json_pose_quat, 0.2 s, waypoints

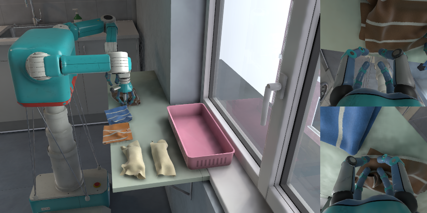R 394 -5 14, 0 -1 -100, 14 99 -1, 28, tips 0 -21 123, 20 0 123, 0 21 123, -20 0 123. L 329 160 72, -1 0 -100, 83 -55 -1, 34, tips 0 24 123, 24 0 123, 0 -23 123, -23 0 123. Base. Camera 376 -1494 768, 12 88 -47, 99 -15 -1
{"right": {"position": [0.394, -0.005, 0.014], "rotation": [0.001, 0.071, 0.998, -0.003], "gripper": 0.028, "thumb": [0.000, -0.021, 0.123], "index": [0.020, 0.000, 0.123], "middle": [0.000, 0.021, 0.123], "ring": [-0.020, 0.000, 0.123]}, "left": {"position": [0.329, 0.160, 0.072], "rotation": [0.003, -0.880, -0.474, 0.006], "gripper": 0.034, "thumb": [0.000, 0.024, 0.123], "index": [0.024, 0.000, 0.123], "middle": [0.000, -0.023, 0.123], "ring": [-0.023, 0.000, 0.123]}, "base": [0.000, 0.000, 0.000]}

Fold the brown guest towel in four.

{"right": {"position": [0.394, -0.005, 0.012], "rotation": [0.001, 0.071, 0.997, -0.002], "gripper": 0.023, "thumb": [0.000, -0.016, 0.123], "index": [0.016, 0.000, 0.123], "middle": [0.000, 0.016, 0.123], "ring": [-0.016, 0.000, 0.123]}, "left": {"ring": [-0.024, 0.000, 0.123]}}
